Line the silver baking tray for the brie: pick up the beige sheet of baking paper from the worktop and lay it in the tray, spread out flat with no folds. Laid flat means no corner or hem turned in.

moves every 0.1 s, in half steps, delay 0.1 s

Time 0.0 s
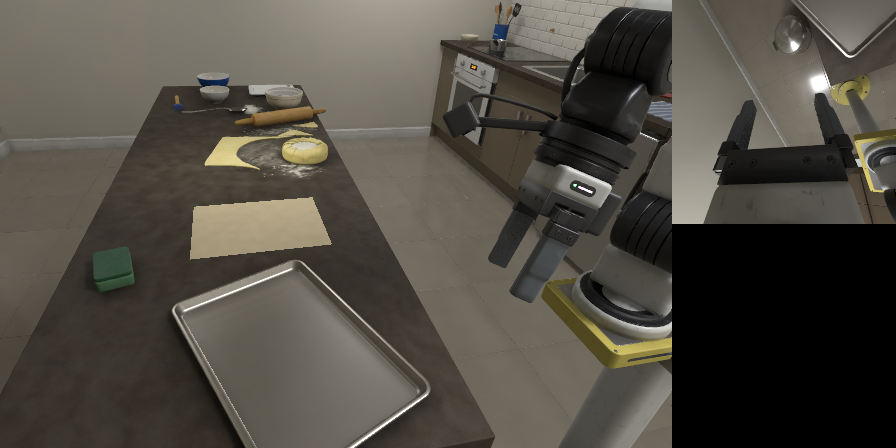C531 R537555322466591477513529595068

hold
R497500500497502500500
R492500500494506500500
R477504502487514498500
R463504505479522498500
R445506509470530501500
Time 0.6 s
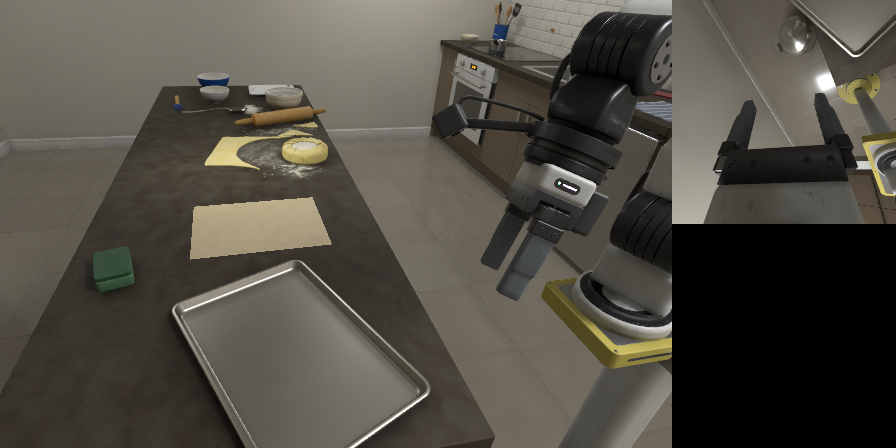C531 R534555323465590474520535592068

R425510517465540504500
R410514531465546506500
R402516545466550511500
R399518559471550514500
R397522572477550517500
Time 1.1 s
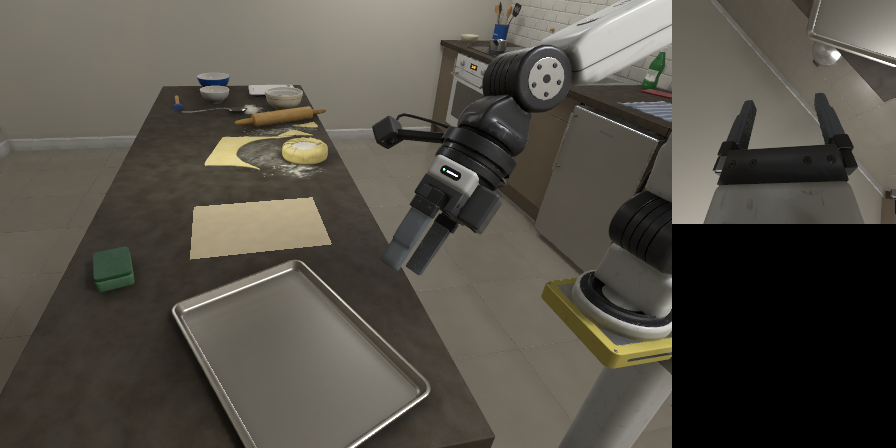C531 R512559330448578464548561564068

R400524583484550518500
R405526595490548518500
R413526603494546517500
R422528612498544516500
R430530618500542514500
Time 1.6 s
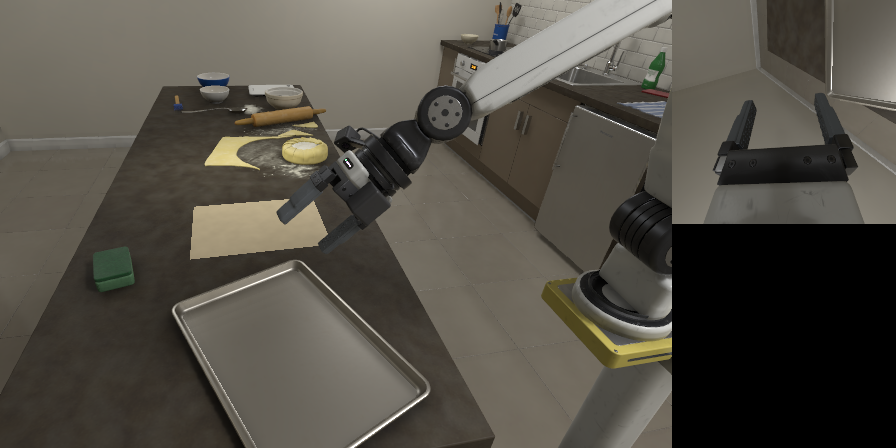C531 R488565354426565483558575532068

R437532622501540513500
R447536626503538511500
R455538629503538511500
R465540631503540509500
R472542632503538509500
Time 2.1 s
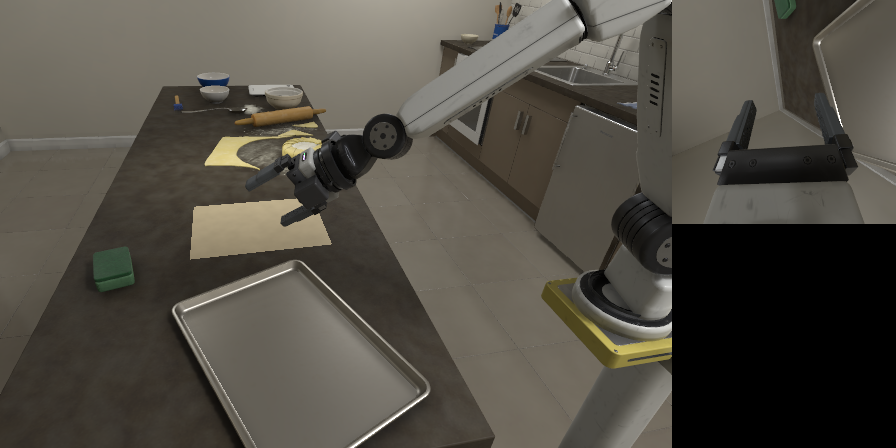C531 R473574386418557512558581512068

R481544633501538507500
R489546630500538506500
R498548630499540504500
R505552629499540504500
R511558626496542504500
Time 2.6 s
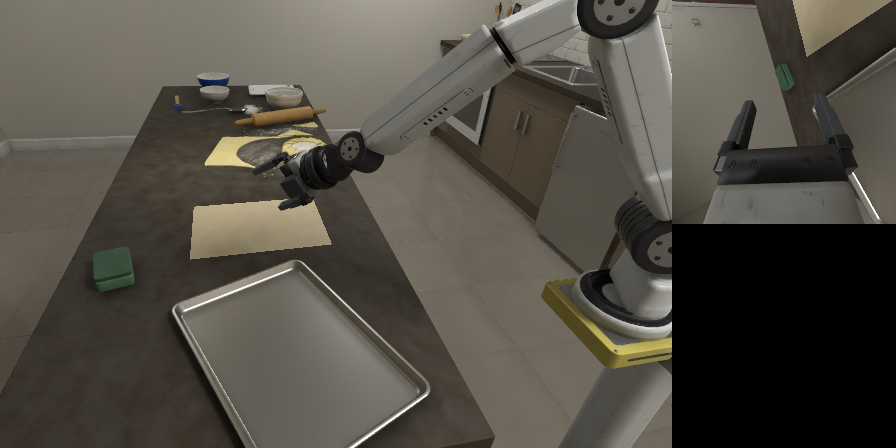C531 R470586420425553539554584492068

R516562621493544507500
R522564609490546507500
R525564595490546507500
R523558575490540507500
R519550554490534507500
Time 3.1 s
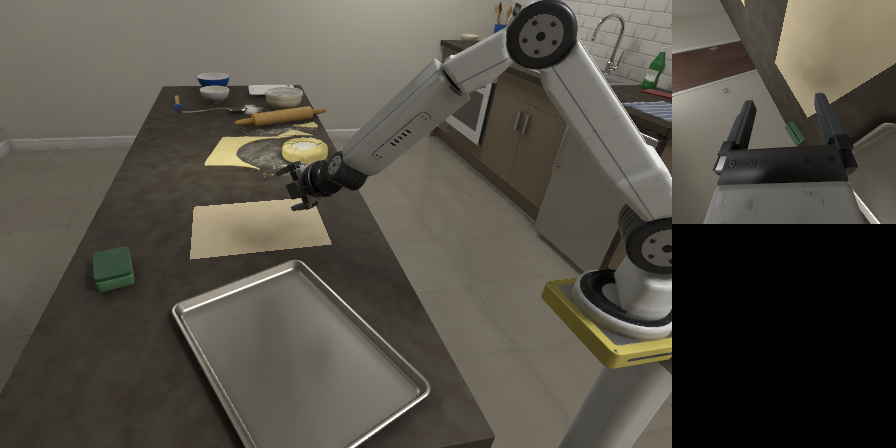C531 R475602449442553562541585466068

R514536537493526504500
R510524521494516503500
R504512510497508503500
hold
R500500500
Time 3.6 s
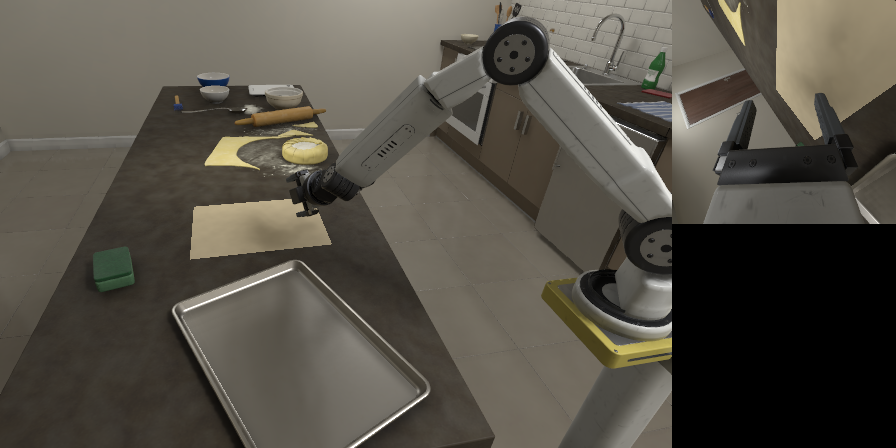C531 R478609456451554568531584455068

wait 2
R500522503
R501544504
R503554509
R504550510
R504544510
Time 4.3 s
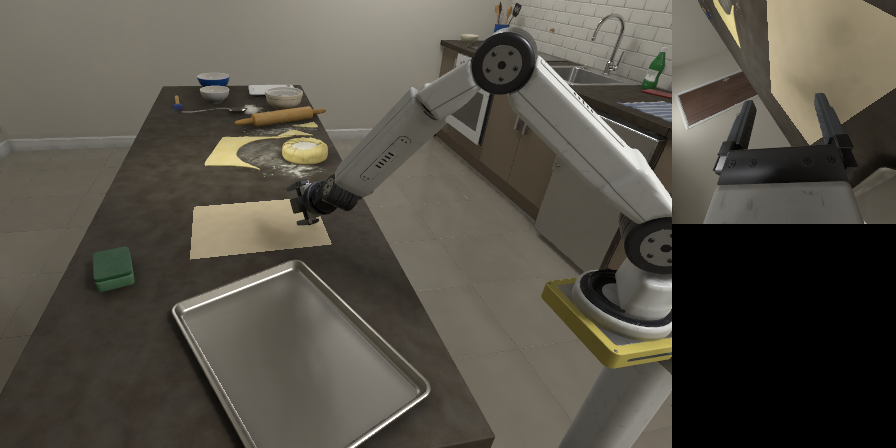C531 R478616457451554568531584456068

R503538506
R500528503500502500500
R503518500
R517508500
R537506503
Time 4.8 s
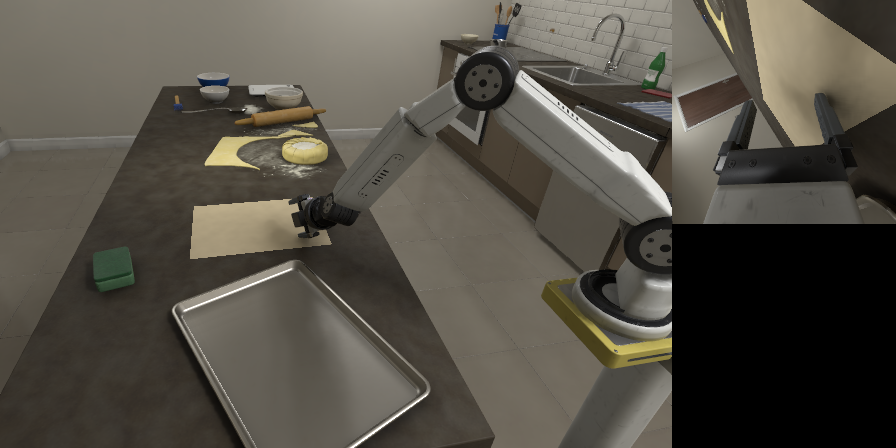C531 R478624458452554569531584455068

R558506505
R572506505
R585506507
R592506509
R595506509
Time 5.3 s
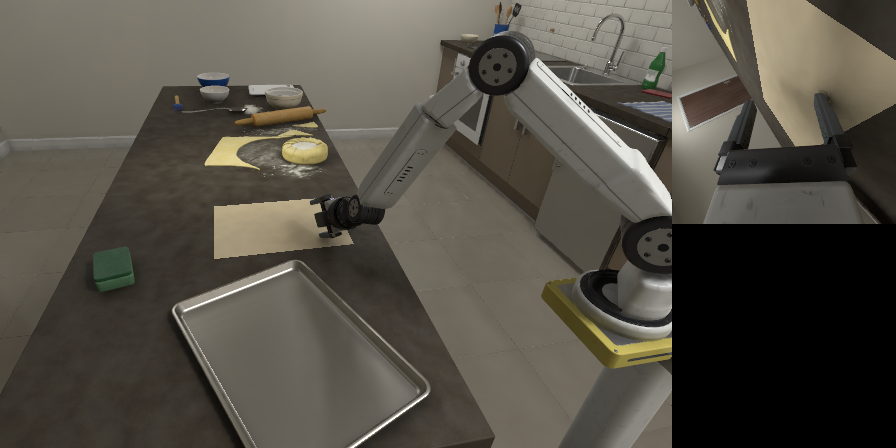C531 R493624460452554569531584456067

R595506509
R589506509
R582506507
R566506505
R551504504
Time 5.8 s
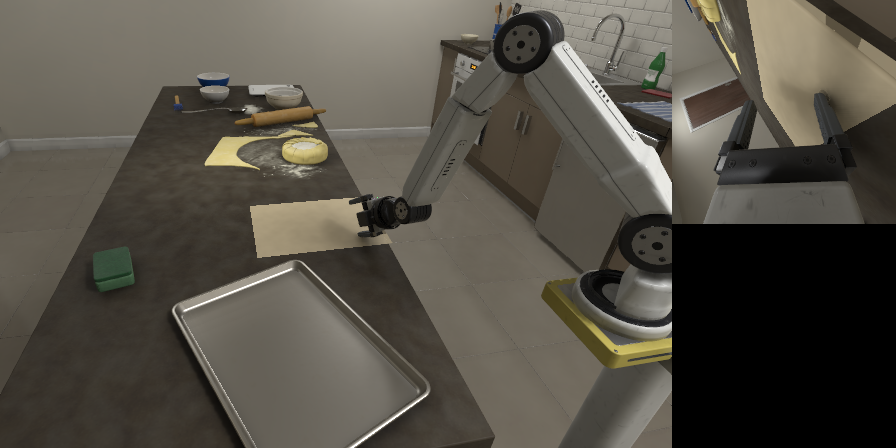C531 R515624462451554569531584456067

R531496501
R521488496
R527482488
R543484478
R560492470
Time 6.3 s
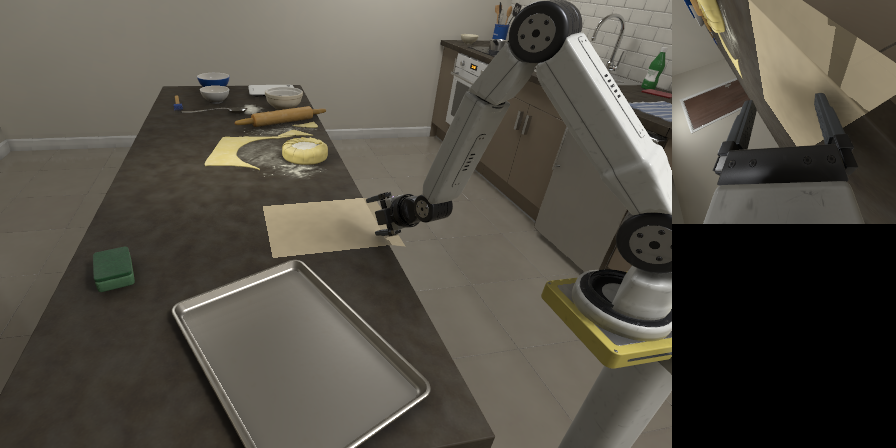C531 R524622461452554569531584455068

R570504466
R566518467
R553530471
R534550481
R521564490
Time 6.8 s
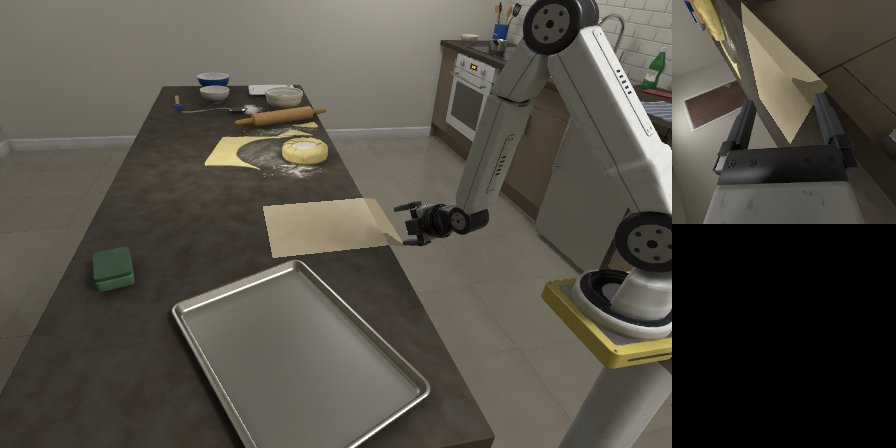C531 R540625453452554569531584455068

R506556497
R500538500
R496518501
hold
R500500500
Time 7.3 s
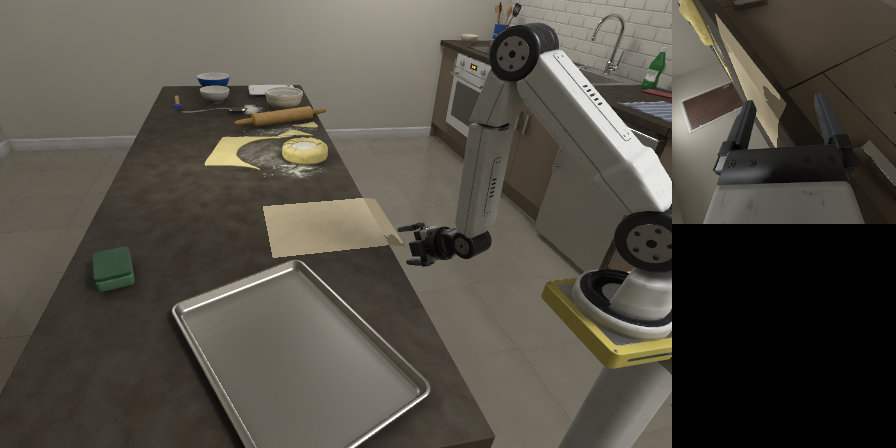C531 R542636452452554569531584455068

hold
hold
R491504508
R483506517
R476506526
R475502532
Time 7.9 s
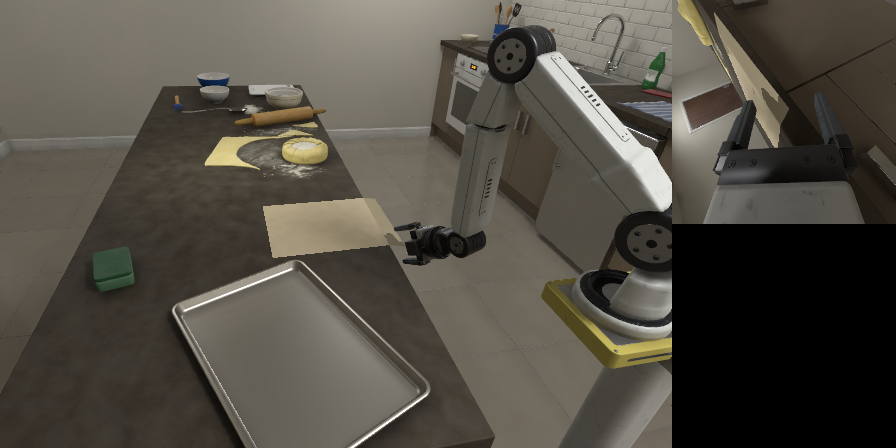C531 R540637455452554569531584455068

R477492534
R483482525500500500486
R491476511
R501476499500500500478
R504474493
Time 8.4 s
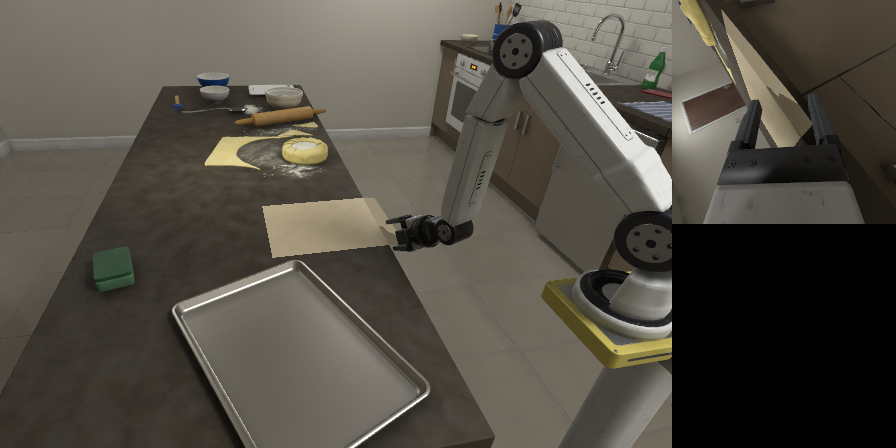C531 R535634460452554569531584455044

R503474494500500500482
R500478494
R500482494500500500489
R500488494
R499492496500500500495
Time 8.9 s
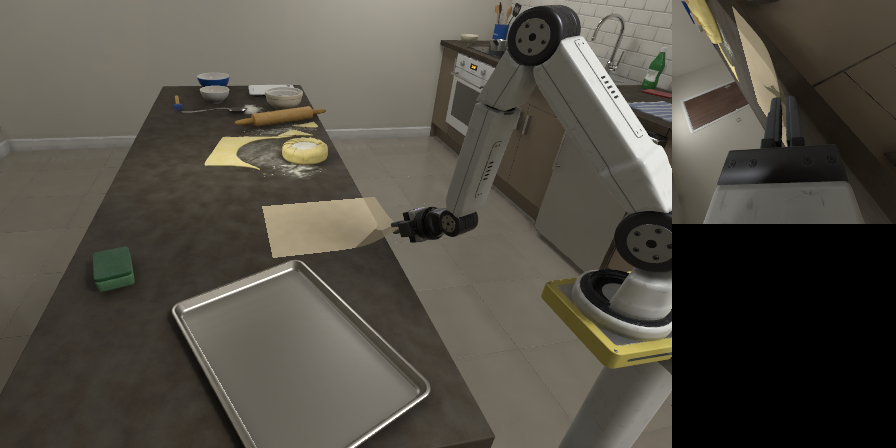C531 R536628459452554569531584455005

R500498497
R501500496
hold
hold
hold
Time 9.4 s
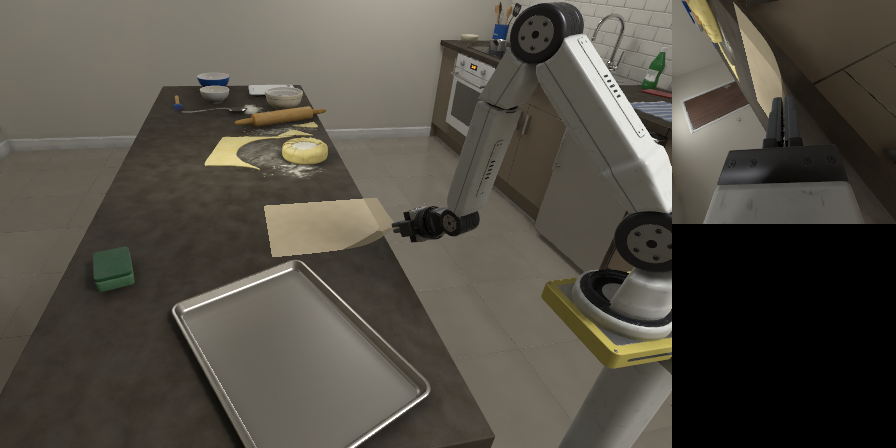C531 R536627458452554569531584455002

R499492501499498501500
R496482501
R491466503496494504500
R484452504493492507500
R474432508491488508500
R463418511494486508500
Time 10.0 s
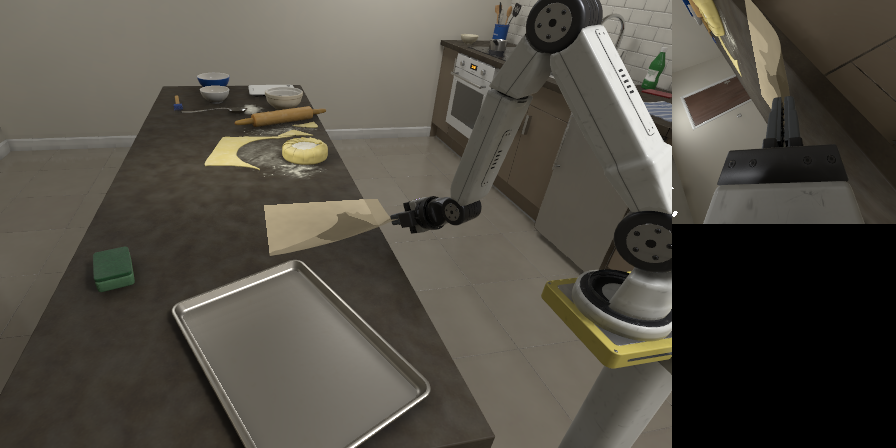C531 R534621458448555565530583454002

R453402515496482507500
R442392517498478507500
R435388522503478506500
R432388524507478504500
R427390526511478503500
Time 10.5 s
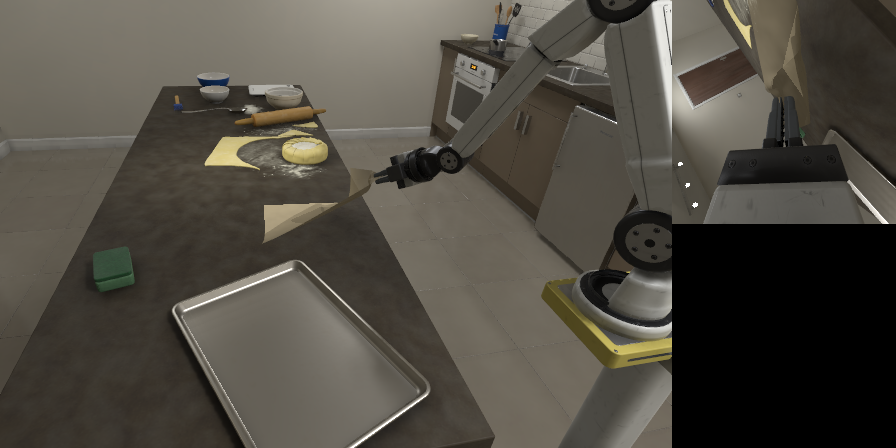C531 R521595462435553554533584457002

R425392526513480502500
R422392520516480502500
R421394510518480502500
R424402479517478503500
R429408444515474505500
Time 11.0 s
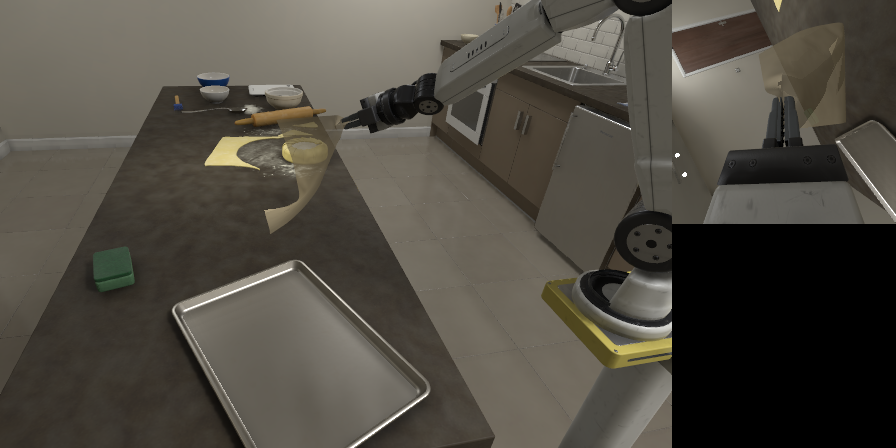C531 R501567468425546547538589474002

R436418414513470504500
R444430396510468504500
R451442383507466504500
R457448378504466504500
R460456372503464503500
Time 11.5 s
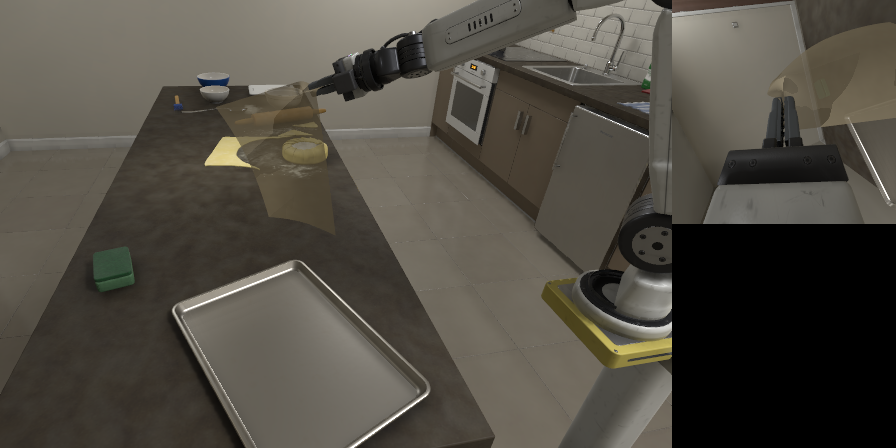C531 R485547446413538530538592494002

R465462369501464501500
R468468367501462499500
R473472365501462499500
R477478364500462497500
R483484361500462497500
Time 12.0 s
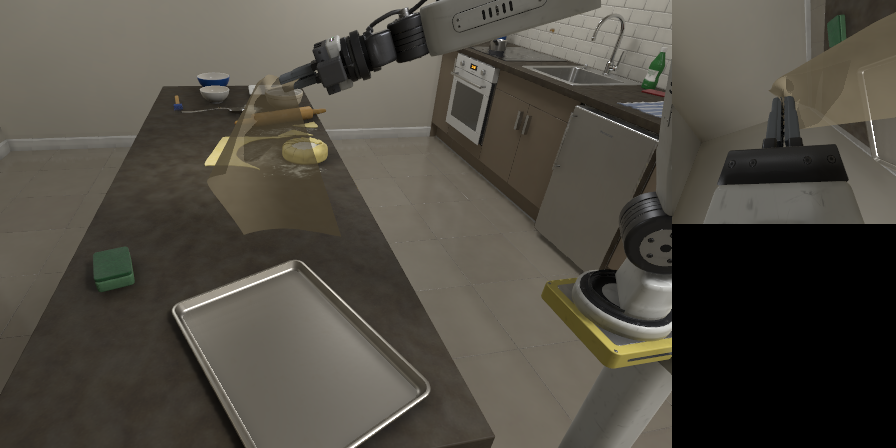C531 R476537412407538501538592508002

R485492358500462494500
R490498360499462493500
R492504360499460490500
R495508360500460489500
R498510360500460489500
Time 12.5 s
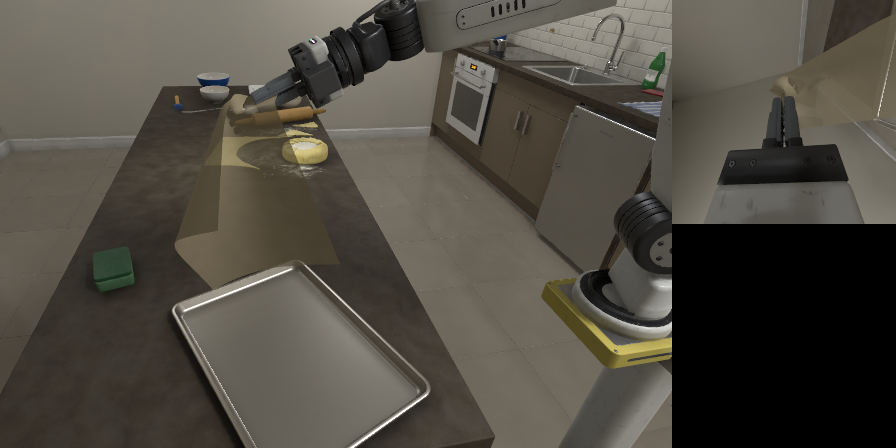C531 R473535375414542470538590521002

R500510361502460487500
R499512370503462489500
R499512378504464487500
R500512394504468487500
R502510410506474489500
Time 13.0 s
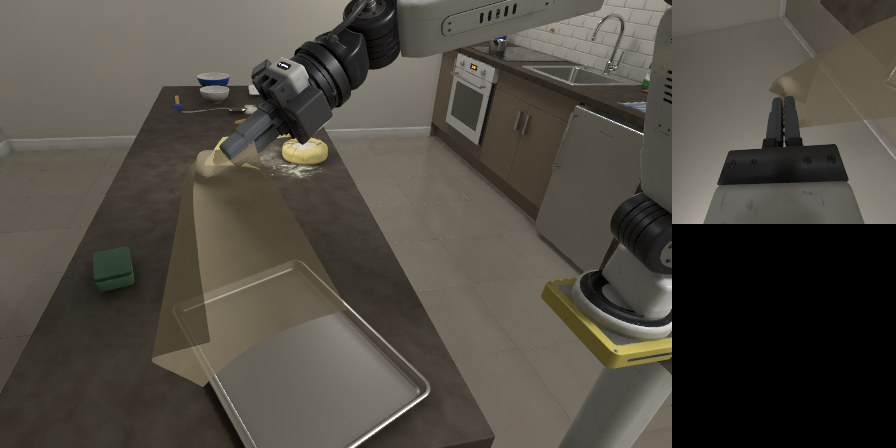C531 R473538340435552445538585536002

R501508429506480492500
R501506446506484492500
R501504469506488492500
R500504486506494494500
R501500496503498497500
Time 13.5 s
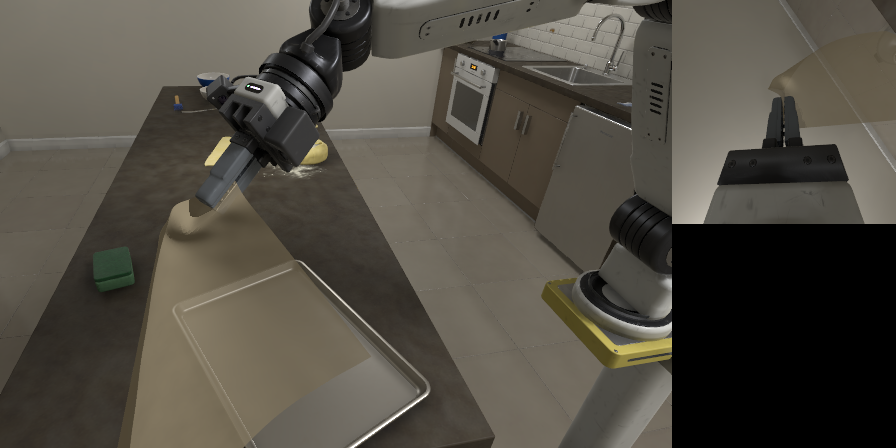C531 R473540323450560438538580547002

R500500500
hold
hold
R500500500
hold
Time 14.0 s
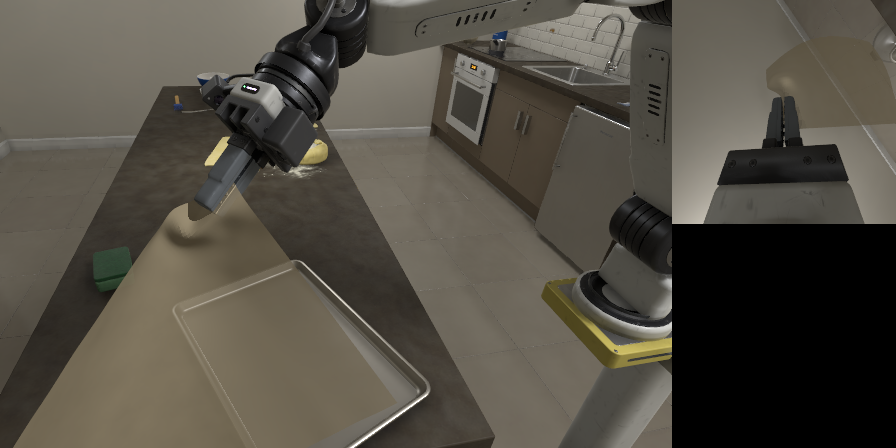C531 R473540323451562438538579548002

hold
hold
hold
hold
hold
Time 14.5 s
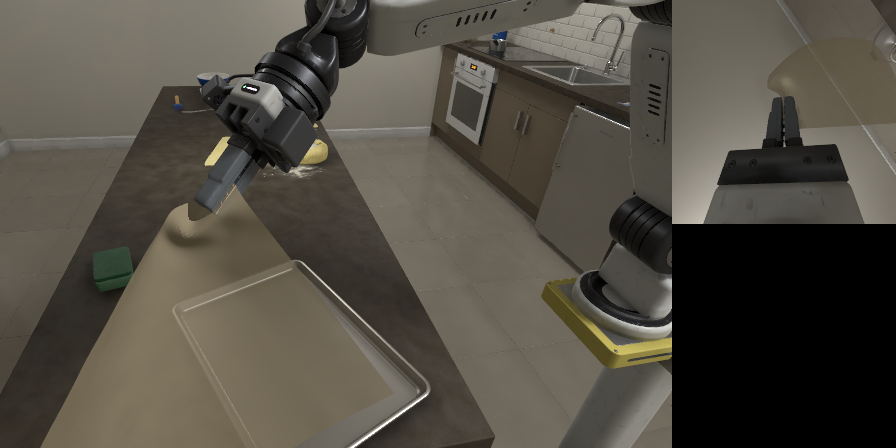C531 R473540323451562438538579548002

hold
hold
hold
hold
hold
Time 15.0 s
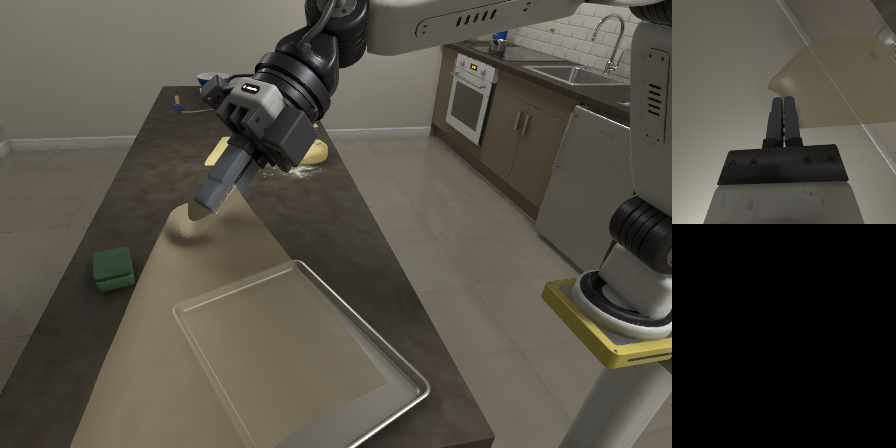C531 R473540323451562438538579548002

R500512500
R500526503
R501548518499500501500
R504566535
R503578555499500501500
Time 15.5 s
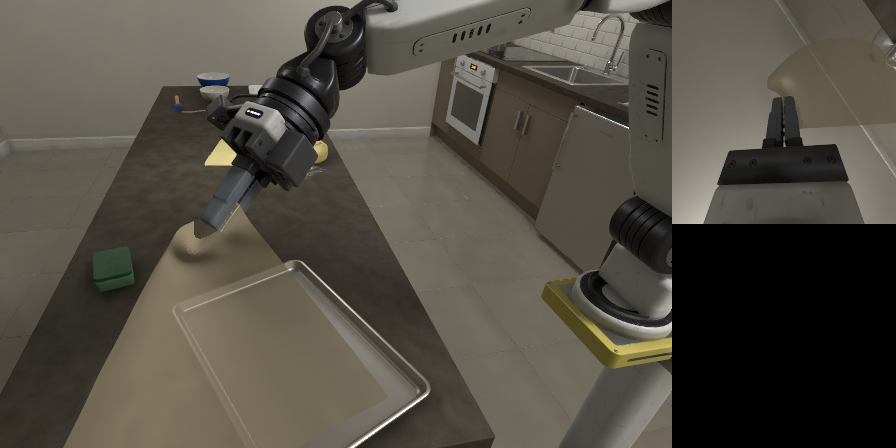C531 R473548325451561438538579548002

R504582571497500503500
R506584575
R507586574497500503500
R506588572
R504588576497500503500
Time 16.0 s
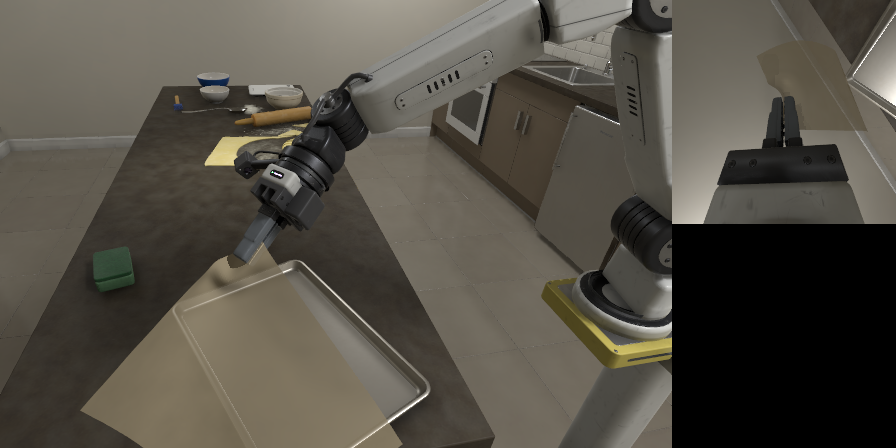C531 R475569343450558436536581546002

R506584581
R507578585499500501500
R507570591499500501500
R507568593499500501500
R507566593499500501500
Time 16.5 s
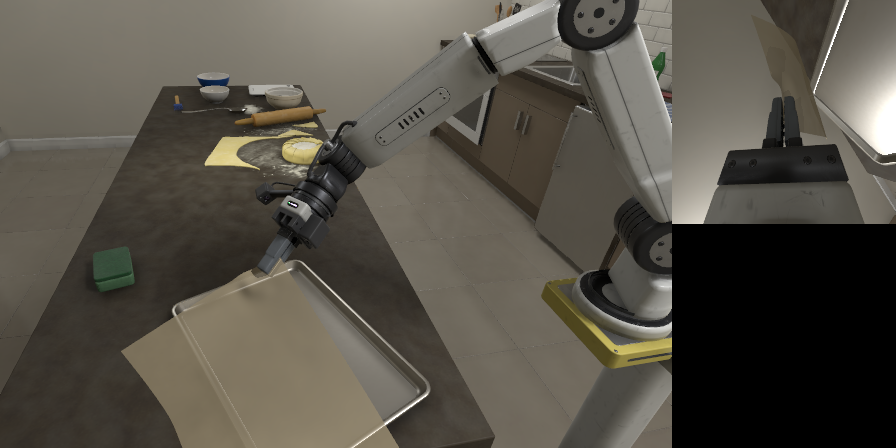C531 R476590365449556435535583544002

R507566596499500501500
R507566596
R507566593
R507568588499500501500
R507570585
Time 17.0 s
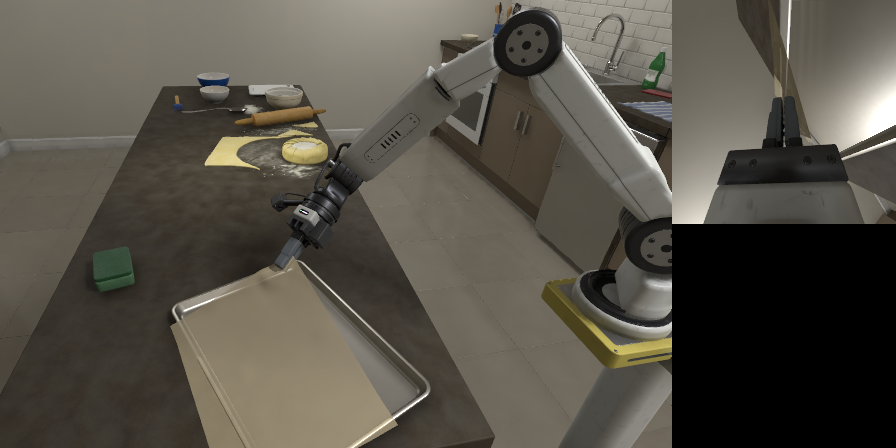C531 R478607390448555434534583543002

R507568577
R506564567
R503554552
R502544540
R502530526
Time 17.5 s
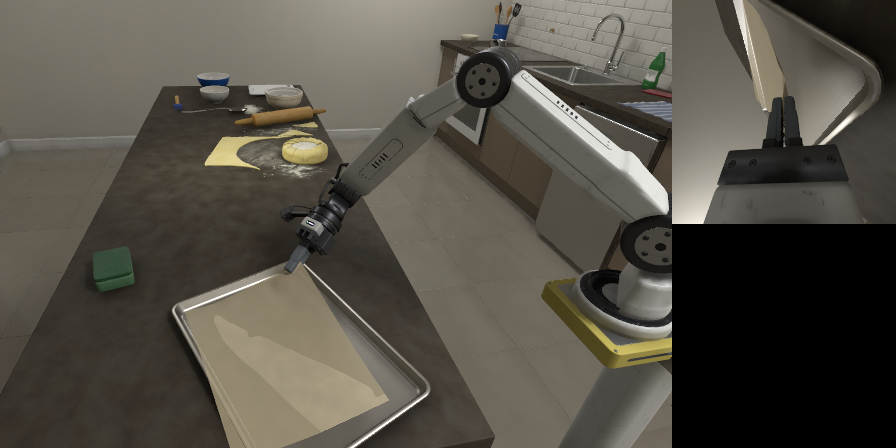C531 R479623407448554434534584543002

R501518516
hold
hold
hold
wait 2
R500500500500500500514
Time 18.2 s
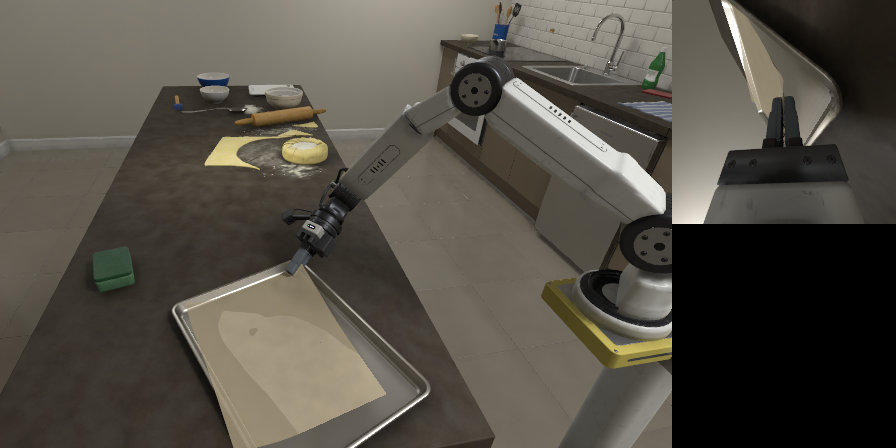C531 R480626410448554434534584543002

hold
hold
hold
R501500501
R507498507
R512496516501502499500
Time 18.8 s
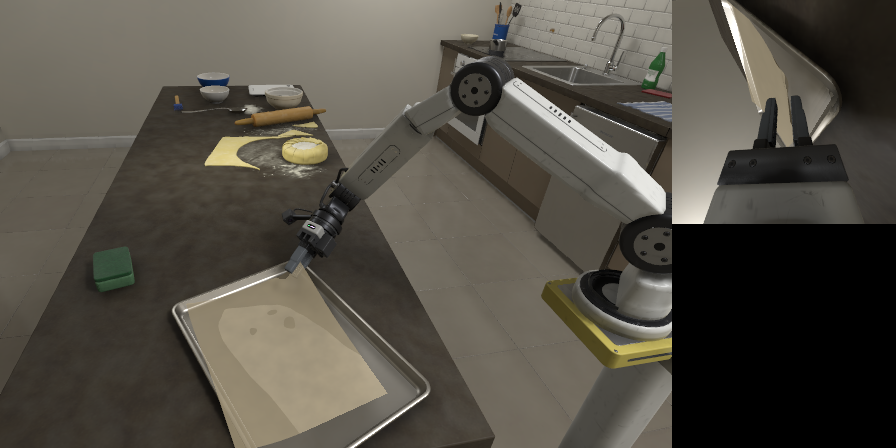C531 R480626410448554434534584543016

R518490524503504497500
R524484530506504494500
R523478533507506493500
R519476529507508493500
R508474514509508494500
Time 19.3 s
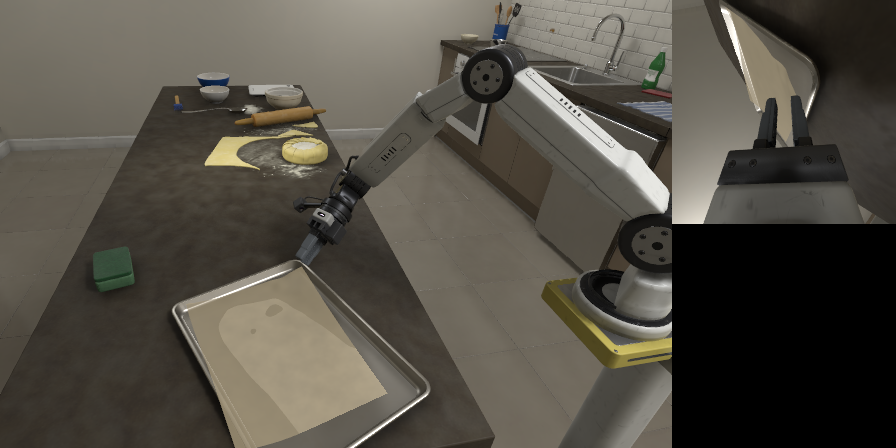C531 R485622417448559439539581545016

R500476497509508494500
R489490472506506494500
R482508459503504497500
R482528464501502499500
R488542479
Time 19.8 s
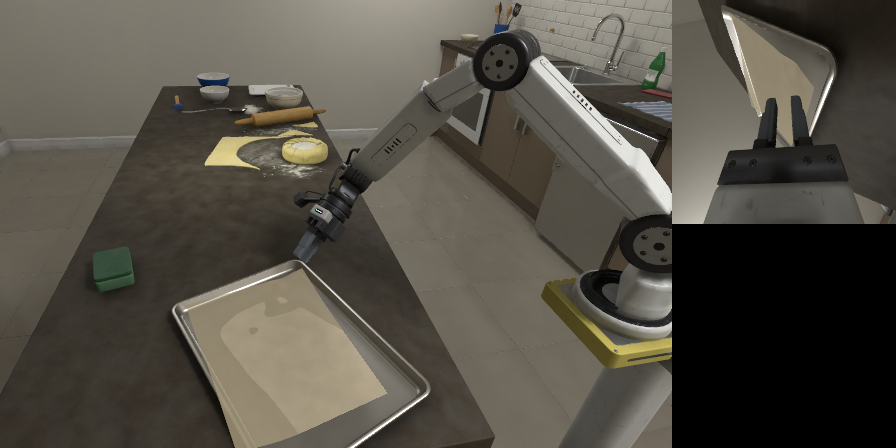C531 R483620412447564445544577546016

R493544490
R496538496
R499526499
R500514500
hold
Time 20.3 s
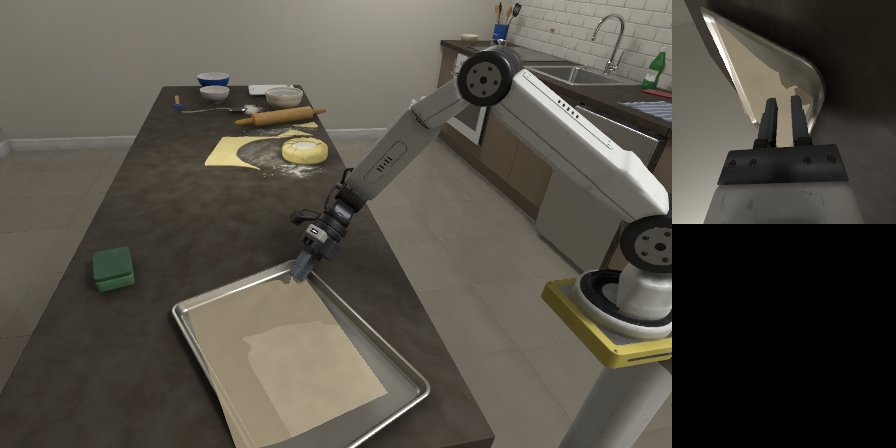C531 R482629410447564445544577546015

R501502501
R500492500
R503476503
R508452509
R511446514
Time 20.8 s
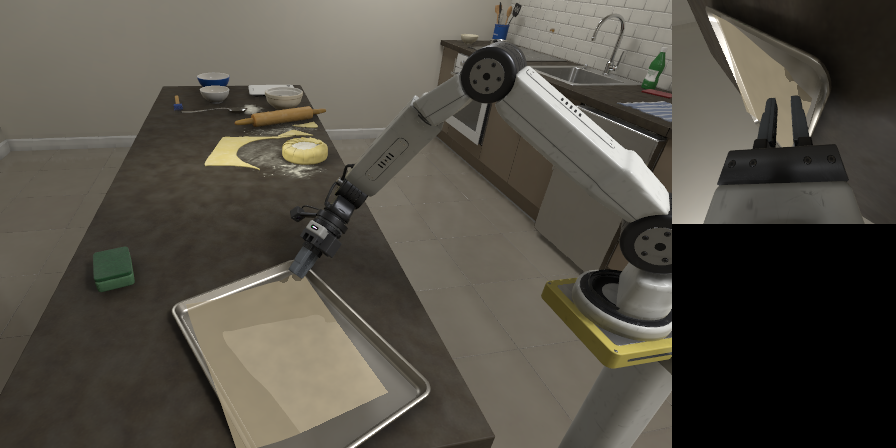C531 R482626411447564445545577546016

R507464510
hold
hold
hold
R500494489
R502490473500502500500
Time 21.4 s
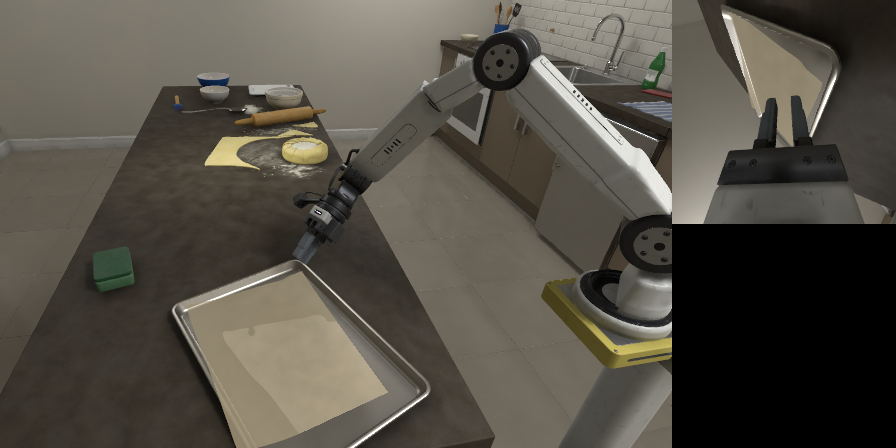C531 R483620412447564445545577546016

R502484445501502501500
R504482421500502503500
R506484403
R507490395500498500500
R508496390
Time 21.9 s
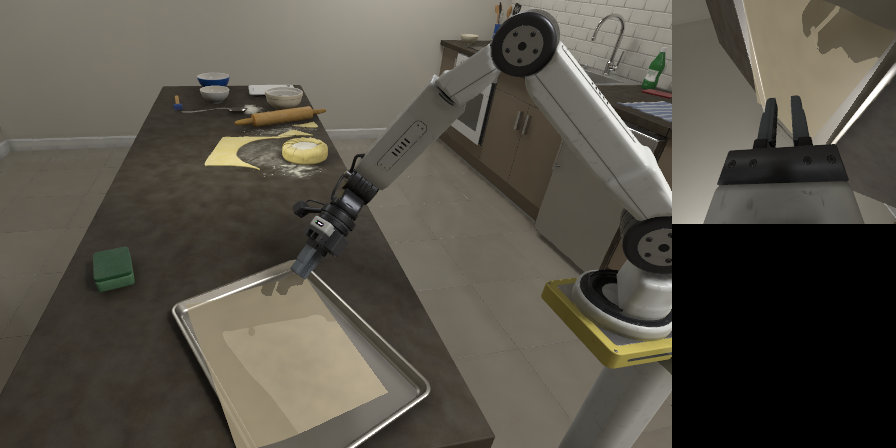C531 R484616394445564446544577546016

R508504390500496500500
R508512390499494499500
R509520391
R507530398500498497500
R506538411499500496500
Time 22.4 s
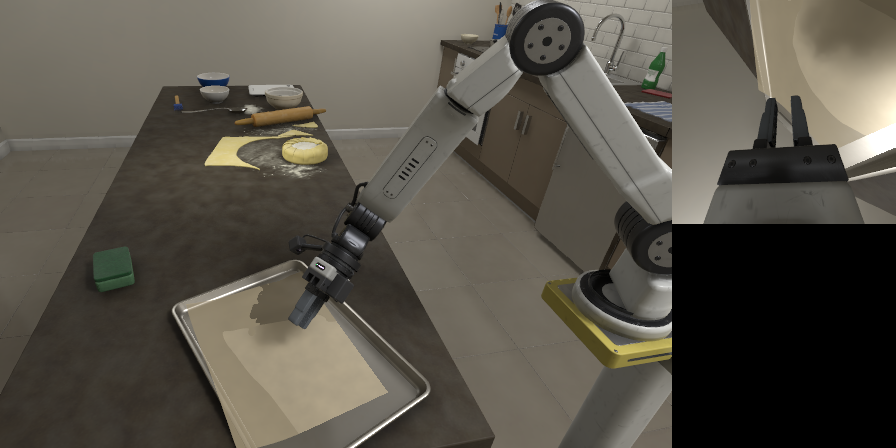C531 R486619366448564444543577547016

R504540441499504499500
R502534473500508503500
R500528492
R500524497
R500518500
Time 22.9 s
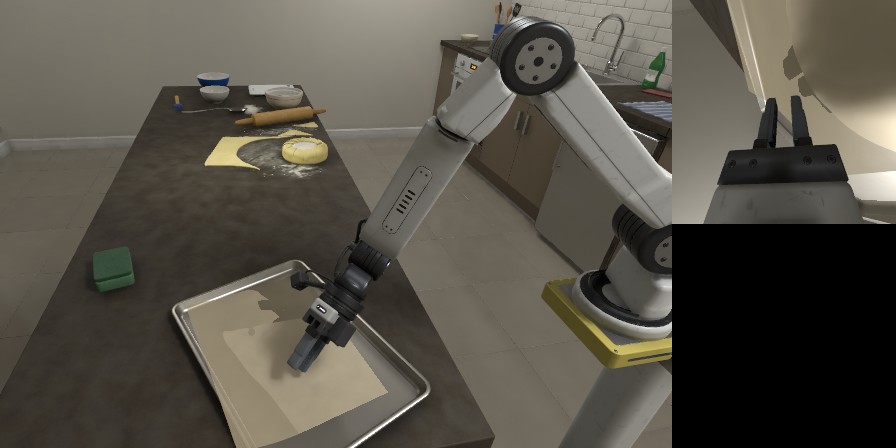C531 R487627355446564446545577546016

R503512500500498500500
R514506500500492500500
R531504501501486499500
R541504499501484499500
R538504499500484500500
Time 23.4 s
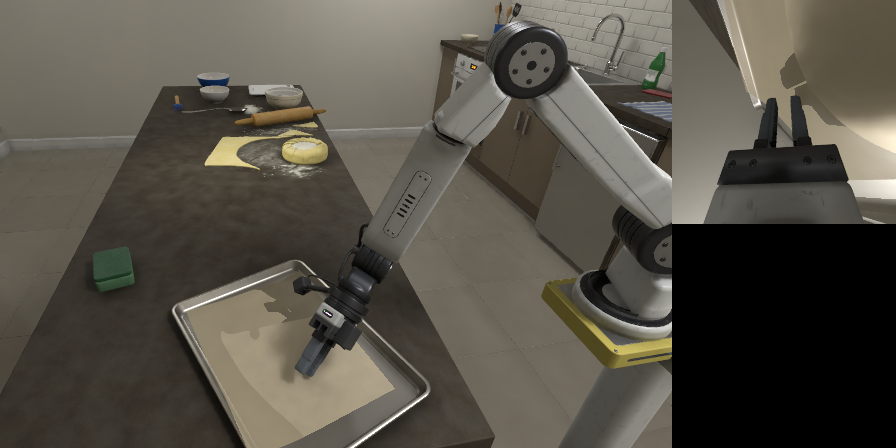C531 R491629355450564442542577549015

R524496499499488499500
R511486500
R503462500
R500440500500500500529
R500418500
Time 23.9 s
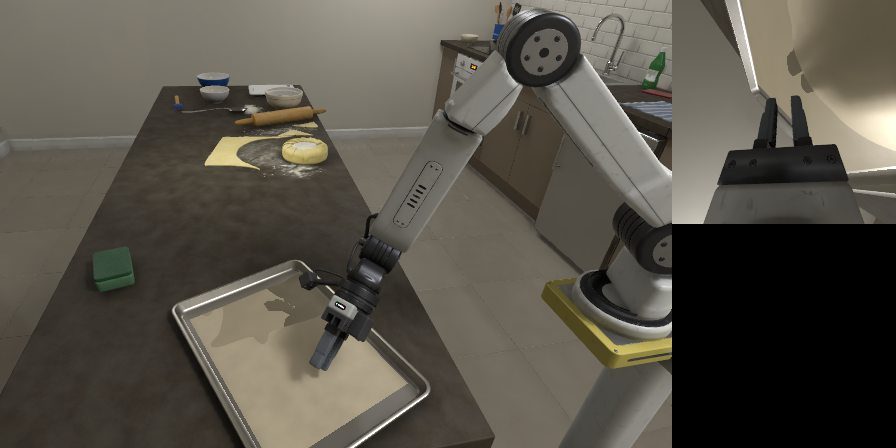C531 R495624355454564439539577551016

R500406500500500500540
R500404500500500500529
R500412500
R500432500
R500454500
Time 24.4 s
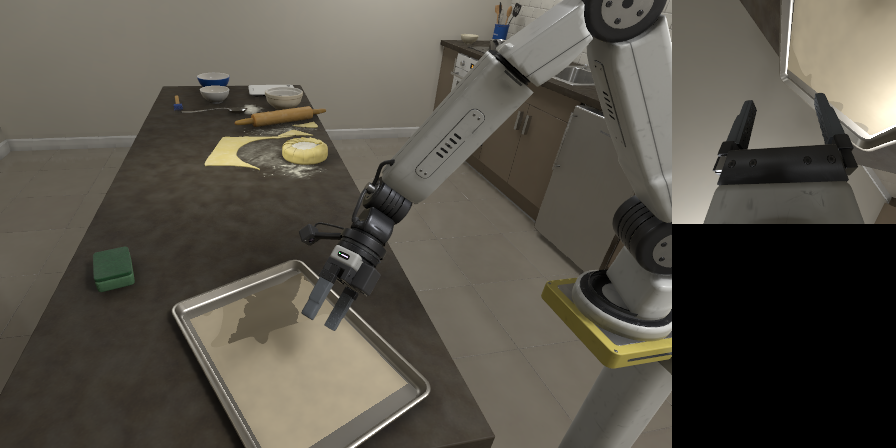C531 R495601355454564439539577551068

R500478500500500500500
hold
hold
R499500499
hold
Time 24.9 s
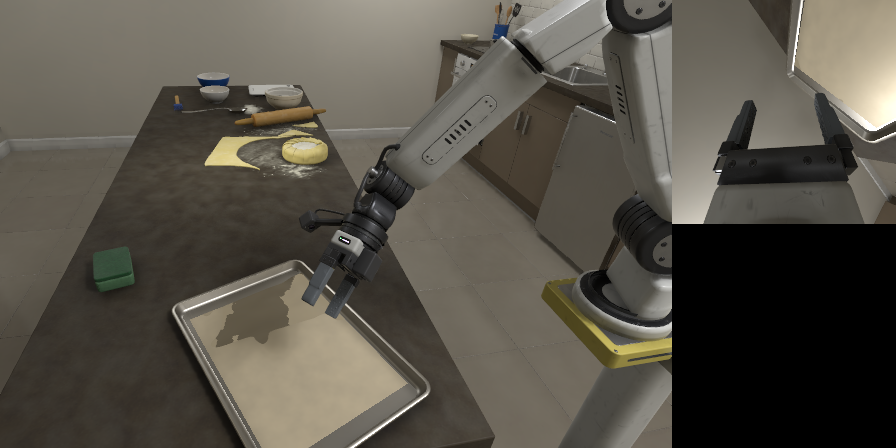C531 R495597355454564439539577551068

R500500500
hold
hold
hold
hold
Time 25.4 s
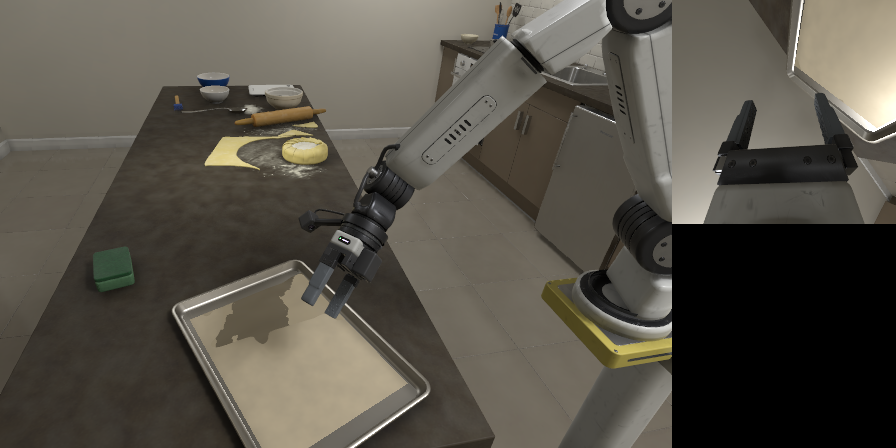C531 R495597355454564439539577551068

done
